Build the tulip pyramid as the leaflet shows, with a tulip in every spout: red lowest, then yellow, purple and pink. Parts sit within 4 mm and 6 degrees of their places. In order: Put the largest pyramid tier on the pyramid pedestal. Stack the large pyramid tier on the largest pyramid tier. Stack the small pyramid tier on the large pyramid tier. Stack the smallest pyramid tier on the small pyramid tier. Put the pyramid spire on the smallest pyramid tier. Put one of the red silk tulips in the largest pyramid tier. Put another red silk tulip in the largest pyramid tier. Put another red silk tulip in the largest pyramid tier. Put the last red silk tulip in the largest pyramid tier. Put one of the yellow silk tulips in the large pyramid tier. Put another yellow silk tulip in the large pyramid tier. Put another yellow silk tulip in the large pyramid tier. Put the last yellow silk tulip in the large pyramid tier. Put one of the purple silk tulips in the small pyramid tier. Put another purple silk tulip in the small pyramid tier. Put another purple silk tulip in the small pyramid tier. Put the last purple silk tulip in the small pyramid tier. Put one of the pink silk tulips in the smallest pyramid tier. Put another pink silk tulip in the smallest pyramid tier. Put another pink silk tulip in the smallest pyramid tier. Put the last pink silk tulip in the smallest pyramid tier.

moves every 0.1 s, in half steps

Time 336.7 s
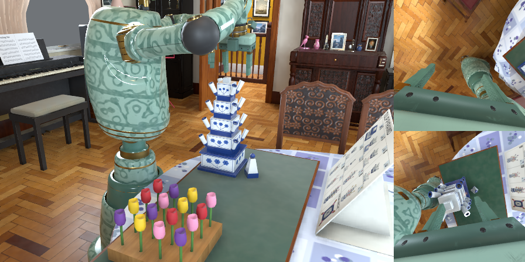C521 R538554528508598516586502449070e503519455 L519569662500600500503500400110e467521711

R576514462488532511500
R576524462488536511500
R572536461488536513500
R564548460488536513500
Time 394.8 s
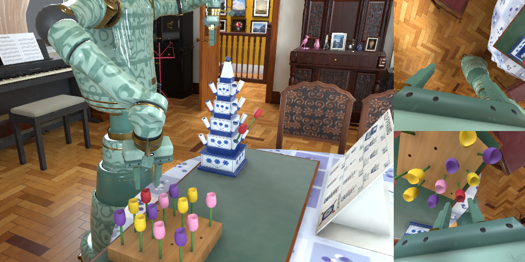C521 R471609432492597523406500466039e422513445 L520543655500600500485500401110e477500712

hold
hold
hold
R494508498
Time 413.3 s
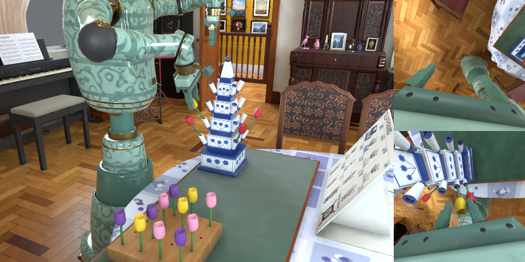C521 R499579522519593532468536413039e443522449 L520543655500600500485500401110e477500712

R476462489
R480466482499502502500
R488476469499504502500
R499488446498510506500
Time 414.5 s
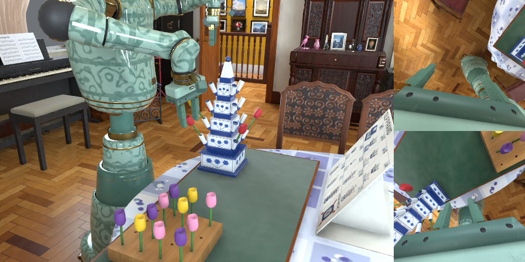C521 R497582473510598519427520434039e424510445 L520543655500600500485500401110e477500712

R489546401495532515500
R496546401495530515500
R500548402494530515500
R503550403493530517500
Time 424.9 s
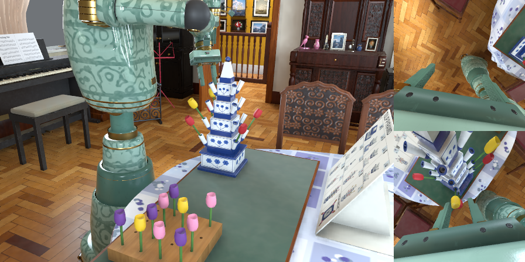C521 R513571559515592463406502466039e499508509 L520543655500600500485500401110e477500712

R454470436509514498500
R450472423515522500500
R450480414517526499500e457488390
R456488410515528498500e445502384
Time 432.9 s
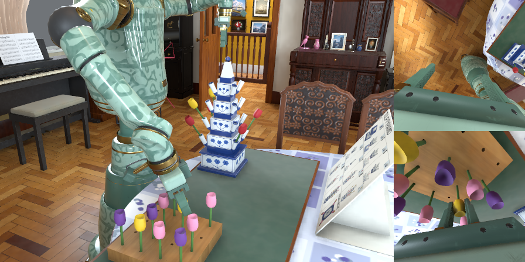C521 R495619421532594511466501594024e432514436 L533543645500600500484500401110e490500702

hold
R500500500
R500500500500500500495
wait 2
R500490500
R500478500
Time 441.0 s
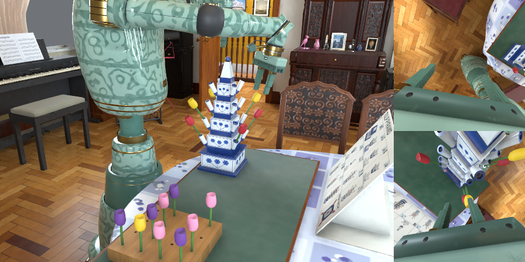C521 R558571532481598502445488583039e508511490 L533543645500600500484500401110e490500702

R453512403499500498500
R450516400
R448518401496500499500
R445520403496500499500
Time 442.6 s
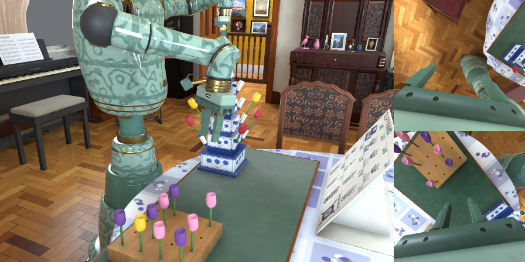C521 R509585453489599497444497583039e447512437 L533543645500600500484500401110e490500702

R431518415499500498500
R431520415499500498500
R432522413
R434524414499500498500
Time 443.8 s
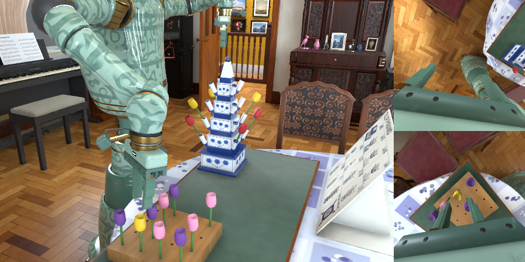C521 R471604403491599494443500582039e425507436 L533543644500600500484500401110e490500702

R491524487
R495516496
R500510500501500498500
R501506502
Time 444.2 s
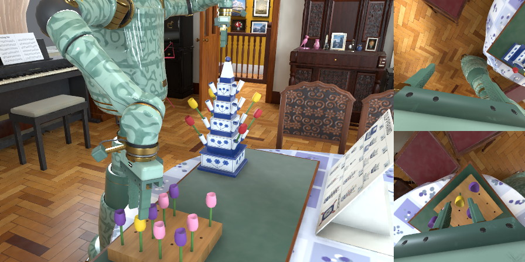C521 R470608402492599494443500582039e427508436 L533543645500600500484500401110e490500702

hold
hold
hold
R498508499
R498520499498500499500
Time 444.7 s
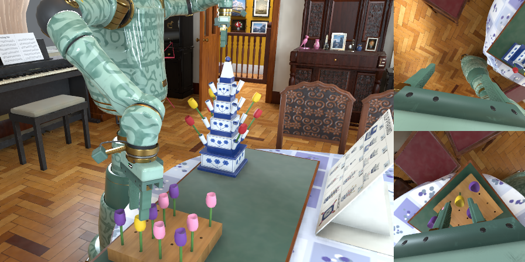C521 R470609402492600494443500582039e428509436 L533543645500600500484500401110e490500702

R500534500
R498544499
R500540500
R500528500
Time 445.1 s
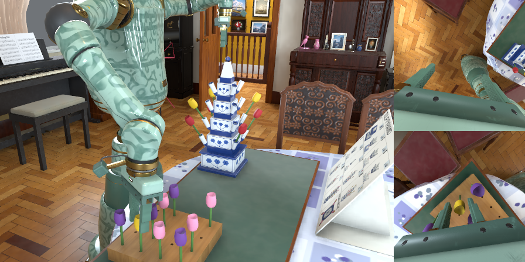C521 R470618402492599494443500582039e432513436 L533543644500600500484500401110e490500702

R500514500
hold
hold
R500498500500500500481
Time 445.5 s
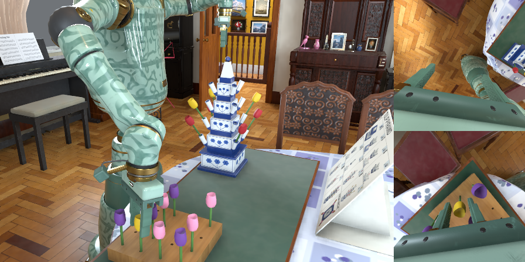C521 R470619402492599494443501582039e433514436 L533543645500600500484500401110e490500702

hold
R500500500
hold
hold
R499500502500500500496
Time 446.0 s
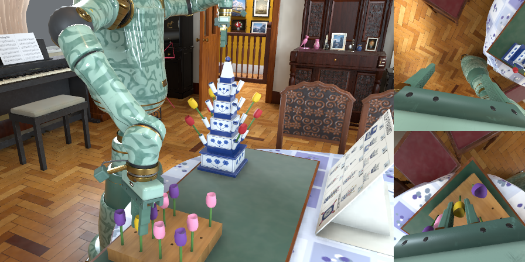C521 R470619402492599494443501582024e433514436 L533543645500600500484500401110e490500702

hold
hold
R500490500
R500476500
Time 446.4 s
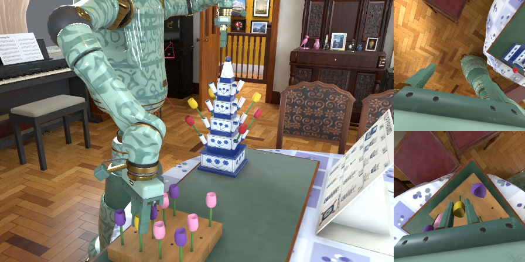C521 R470618402492599494443501582024e432514436 L533543644500600500484500401110e490500702

R498454499
R500434500
R508414502502498501500
R518402503503494503500
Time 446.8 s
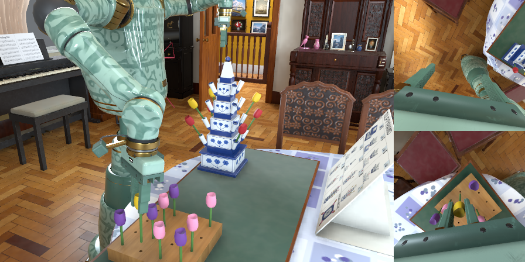C521 R471603402492599494442500582024e426507436 L533543645500600500484500401110e490500702

R534400506507488504500
R550406515511480505500
R562420529513476506500
R573434542515474506500
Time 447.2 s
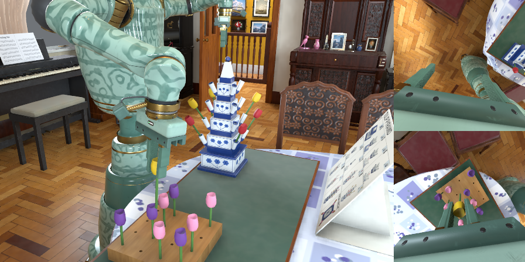C521 R482585406489599500431493572024e425504436 L533543645500600500484500401110e490500702

R572446559515474506500
R570456573517474505500
R565462584518476503500
R561468589518476503500
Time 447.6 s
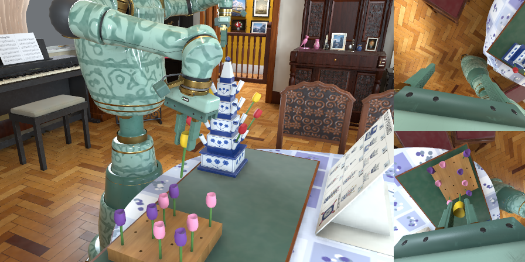C521 R496575422485598509420483557024e434507435 L533543645500600500484500401110e490500702

R558472594518478503500
R557476596518478501500
R555480597519478499500e548508506
R553482597521480498500e554504508
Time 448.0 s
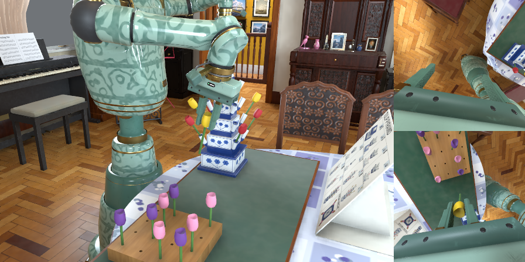C521 R508570442482597519412476541024e444510436 L533543645500600500484500401110e490500702

R553482597521480498500
R555486597522480496500
R557488598520482495500
R557488596521482494500
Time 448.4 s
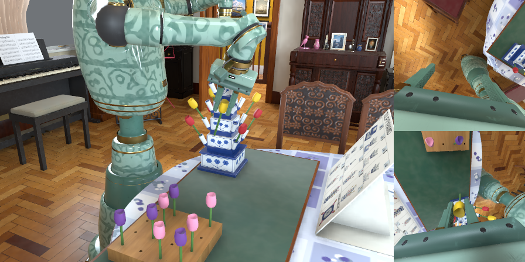C521 R520568463481593530407473524024e457512439 L533543645500600500484500401110e490500702

R559490597521482494500
R560494595518484495500
R558496592514488496500
R556498587509494496500
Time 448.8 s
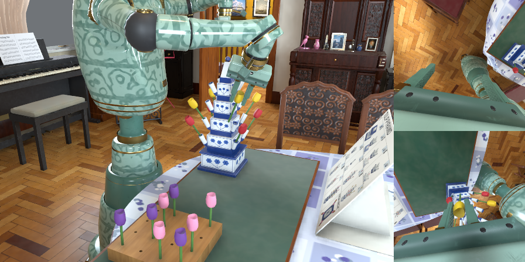C521 R533566483480590539404474510024e471516446 L533543645500600500484500401110e490500702

R548502577
R539506566501500498500
R527510550
R516514536
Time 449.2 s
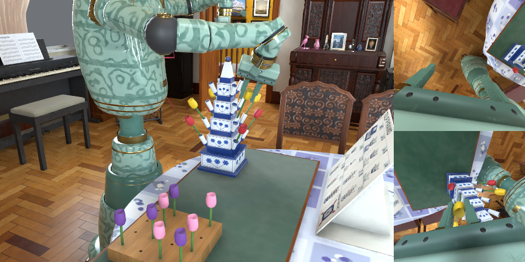C521 R540568496480590539404474510024e481518453 L533543645500600500484500401110e490500702

R505516520
R499512512
R496508505
R498504501
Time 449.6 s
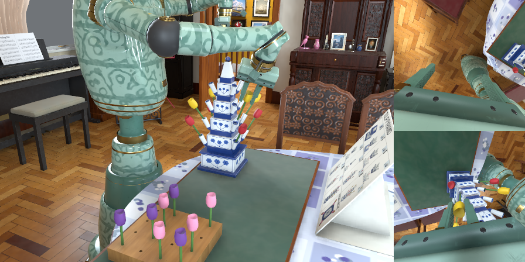C521 R540571498480590539404475510024e482520454 L533543645500600500484500401110e490500702

R498502499
hold
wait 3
R494502505501500498500
R490506512499502496500
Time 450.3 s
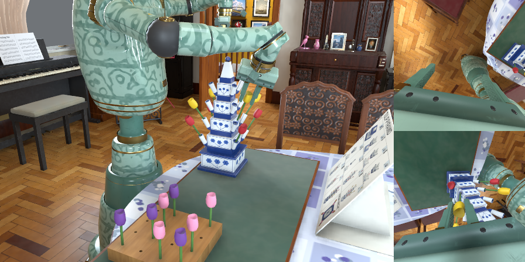C521 R540571499481590539404475510024e482520454 L533543645500600500484500401110e490500702

R492514514
R494520515
R494526515
R493530517
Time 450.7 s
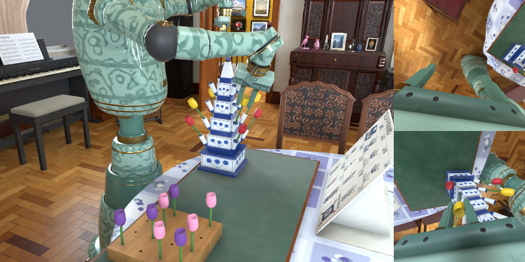C521 R539575502482590539403476511024e481522454 L533543645500600500484500401110e490500702

R493534517
R493530517
R494522513
R496514507
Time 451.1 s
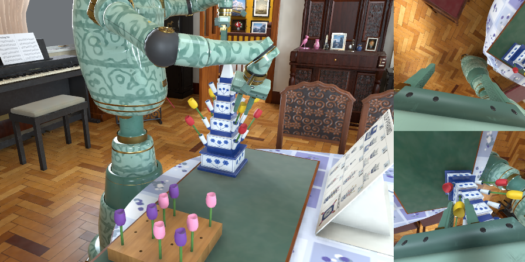C521 R537581505482590539403477511024e480526455 L533543645500600500484500401110e490500702

R497506503
R497506503
hold
hold
R500500500500500500500
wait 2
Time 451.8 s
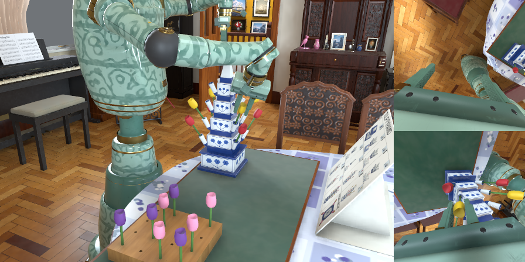C521 R538582505483590539403477511024e480526455 L533543645500600500484500401110e490500702

hold
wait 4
R500500500500500500515
hold
hold
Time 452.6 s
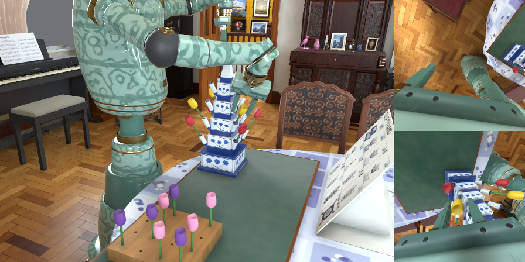C521 R538582505483590539403477511039e481526455 L533543645500600500484500401110e490500702

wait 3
R499492496
R500486492
R505474485
R507466475
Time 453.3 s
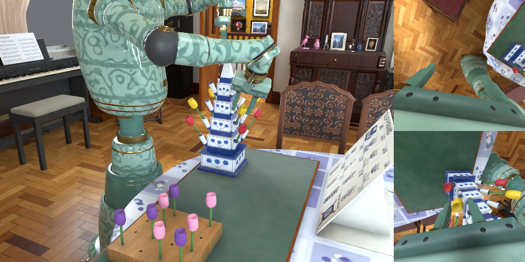C521 R538579503483590539403477511039e480525454 L533543645500600500484500401110e490500702

R501472467
R488490461
R474506447498502501500
R463518429494504500500
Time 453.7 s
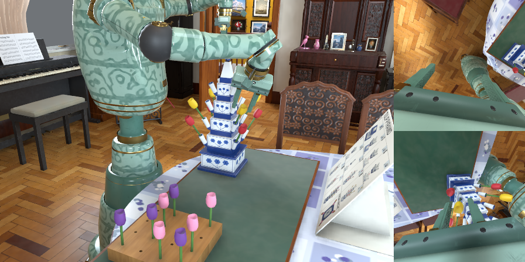C521 R536576495483591539403476512039e477522451 L533543645500600500484500401110e490500702

R452524415490506499500
R444528406485508500500
R440530405482508499500
R435530408481506501500
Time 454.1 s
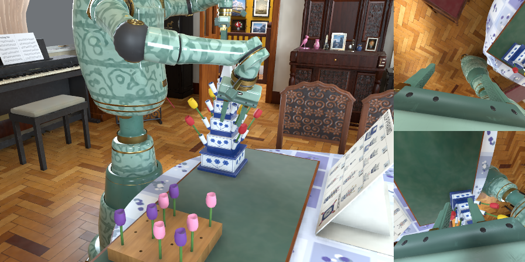C521 R525582475485594531404479519039e463521443 L533543645500600500484500401110e490500702

R430528411481506501500
R427526414480504498500
R425526415480502496500
R422526417480500496500
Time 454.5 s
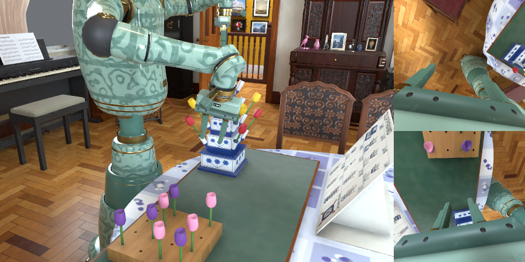C521 R510588457487598518405483525039e447517437 L533543645500600500484500401110e490500702

R422526417480498496500
R424526417481496494500
R427528416481494494500
R429530415481492492500
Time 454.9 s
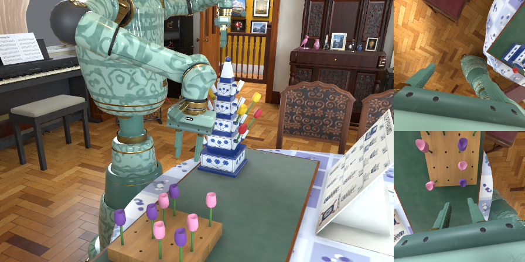C521 R494594439491600504403490524039e433510435 L533543645500600500484500401110e490500702

R434532414481490492500
R437532415482492491500
R445532425488494492500
R452532436493496496500
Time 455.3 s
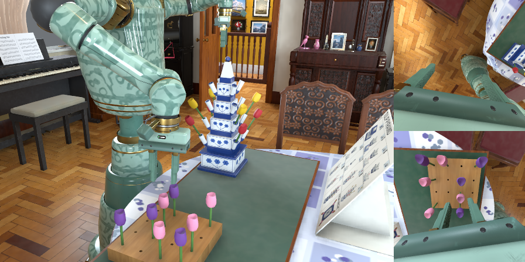C521 R481601421497600492402499519039e424504436 L533543645500600500484500401110e490500702

R465530454
R478528469498500499500
R486524483
R495518494
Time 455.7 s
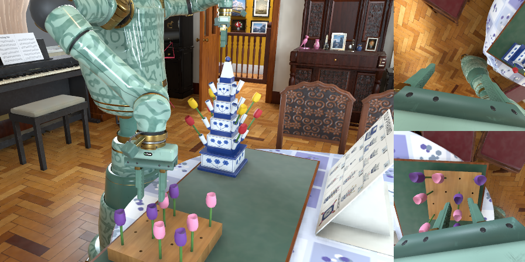C521 R475608414498599490402499518039e425505436 L533543645500600500484500401110e490500702

R500510500
R499506502
hold
hold
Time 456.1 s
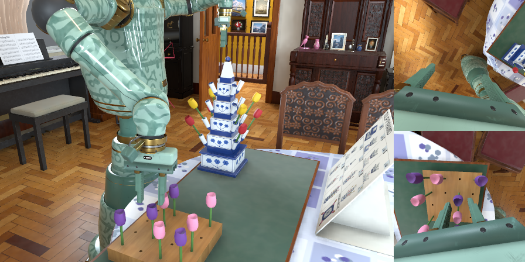C521 R475609414498599490402499518039e425506436 L533543645500600500484500401110e490500702

hold
R503506497
R504516495
R503532497500502500500
R501540498
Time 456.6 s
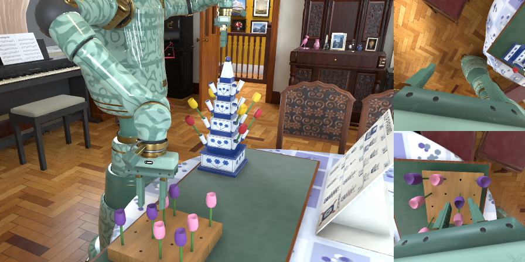C521 R476613413497599490402499518039e427509436 L533543645500600500484500401110e490500702

R500536500
R498524499
R498512501
R500504500
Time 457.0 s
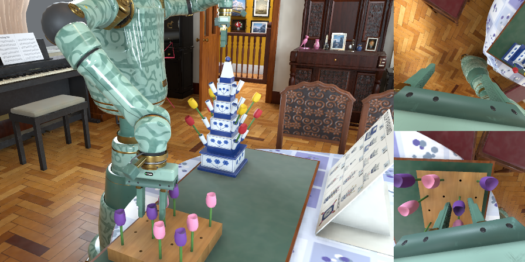C521 R476619413497599490402499519039e429512436 L533543645500600500484500401110e490500702

hold
R500500500501500498481
hold
hold
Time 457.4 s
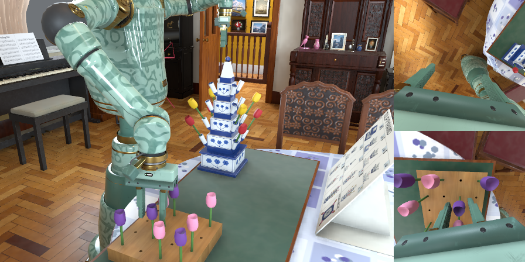C521 R476619413498600490402500519039e429512436 L533543645500600500484500401110e490500702

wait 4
R500500500500500500495
hold
hold
R500488500
